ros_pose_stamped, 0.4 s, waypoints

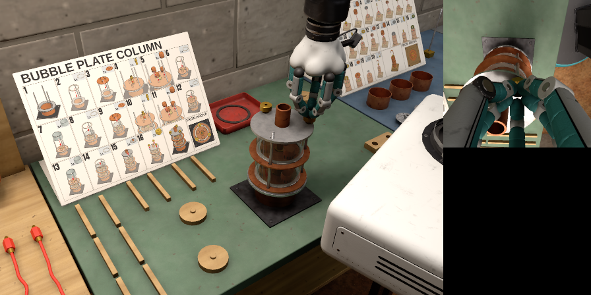R 369 -132 233, 1 0 -100, -36 93 0, 10, tips 0 -13 147, 13 -4 147, 8 11 147, -8 11 147, -13 -4 147. Base. Camera 38 544 679, 51 -62 -60, -77 -64 0
pose: {position: {x: 0.3694, y: -0.1324, z: 0.2326}, orientation: {x: -0.186, y: 0.983, z: 0.000, w: 0.003}}
gripper: {position: 0.0103}
thumb: {thumb_x: 0.0000, thumb_y: -0.0127, thumb_z: 0.1466}
index: {index_x: 0.0126, index_y: -0.0041, index_z: 0.1467}
middle: {middle_x: 0.0078, middle_y: 0.0110, middle_z: 0.1471}
ring: {ring_x: -0.0078, ring_y: 0.0108, ring_z: 0.1467}
little: {little_x: -0.0128, little_y: -0.0040, little_z: 0.1468}
base: {forward: 0.0000, left: 0.0000, turn_left: 0.000}

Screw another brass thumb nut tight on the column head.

pose: {position: {x: 0.3688, y: -0.1330, z: 0.2258}, orientation: {x: -0.442, y: 0.897, z: 0.001, w: 0.002}}
gripper: {position: 0.0098}
thumb: {thumb_x: 0.0000, thumb_y: -0.0125, thumb_z: 0.1465}
index: {index_x: 0.0123, index_y: -0.0044, index_z: 0.1465}
middle: {middle_x: 0.0074, middle_y: 0.0109, middle_z: 0.1464}
ring: {ring_x: -0.0077, ring_y: 0.0107, ring_z: 0.1466}
little: {little_x: -0.0127, little_y: -0.0040, little_z: 0.1467}
